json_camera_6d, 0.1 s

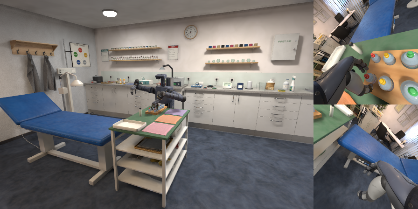R -370 -173 2618, 1 97 24, -55 21 -81, 57, tips 15 11 124, 24 83 125, 6 83 125, -10 40 66, -21 39 60. L -22 60 2088, 1 97 24, 94 -9 32, 44, tips 15 -17 125, 24 -76 125, 6 -76 125, -10 -40 66, -21 -39 59. Base. Camera 625, -1 -97 -24
{"right": {"position": [-0.370, -0.173, 2.618], "rotation": [0.834, 0.128, -0.536, -0.551, 0.206, -0.809], "gripper": 0.057, "thumb": [0.015, 0.011, 0.124], "index": [0.024, 0.083, 0.125], "middle": [0.006, 0.083, 0.125], "ring": [-0.010, 0.040, 0.066], "little": [-0.021, 0.039, 0.060]}, "left": {"position": [-0.022, 0.060, 2.088], "rotation": [-0.332, -0.222, 0.917, 0.943, -0.089, 0.320], "gripper": 0.044, "thumb": [0.015, -0.017, 0.125], "index": [0.024, -0.076, 0.125], "middle": [0.006, -0.076, 0.125], "ring": [-0.010, -0.040, 0.066], "little": [-0.021, -0.039, 0.059]}, "base": [0.000, 0.000, 0.000]}

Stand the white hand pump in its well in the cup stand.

{"right": {"position": [-0.370, -0.173, 2.618], "rotation": [0.834, 0.128, -0.536, -0.551, 0.206, -0.809], "gripper": 0.057, "thumb": [0.015, 0.011, 0.124], "index": [0.024, 0.083, 0.125], "middle": [0.006, 0.083, 0.125], "ring": [-0.010, 0.040, 0.066], "little": [-0.021, 0.039, 0.060]}, "left": {"position": [-0.022, 0.033, 2.082], "rotation": [-0.332, -0.221, 0.917, 0.943, -0.091, 0.320], "gripper": 0.044, "thumb": [0.015, -0.017, 0.125], "index": [0.024, -0.077, 0.125], "middle": [0.006, -0.076, 0.125], "ring": [-0.010, -0.040, 0.066], "little": [-0.021, -0.039, 0.059]}, "base": [0.000, 0.000, 0.000]}
